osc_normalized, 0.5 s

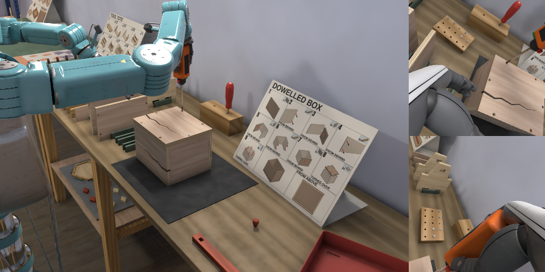R 633 -76 312, 1 5 -100, 87 50 3, 34, tips 26 22 124, 20 72 125, 4 69 124. L 460 28 254, -10 -89 -44, -71 -24 66, 96, tips 15 12 123, 21 -106 124, 4 -106 125. Base. Camera -186 -1031 739, 61 63 -48, 72 -69 1

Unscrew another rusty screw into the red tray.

[0.001, 0.001, -0.065, 0.000, 0.000, 0.000, 0.61, -0.034, 0.001, 0.005, 0.000, 0.000, 0.000, 0.000, 0.000, 0.000, 0.000, 0.000, 0.000, 0.000, 0.000, 0.000, -1.00, 0.000, 0.000, 0.000, 0.000, 0.000, 0.000, 0.000, 0.000, 0.000, 0.000, 0.000, 0.000]
